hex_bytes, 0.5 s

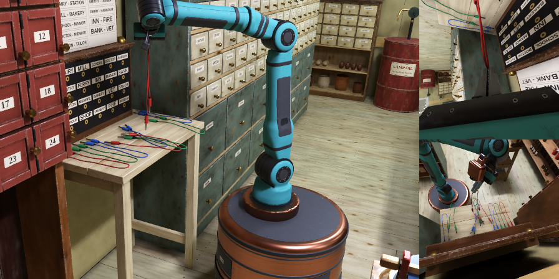R -224 289 1709, -14 64 75, -98 0 -19, 1. Camera 678, 1 36 93, 100 -4 0

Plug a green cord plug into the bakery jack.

800800800800800800FFF
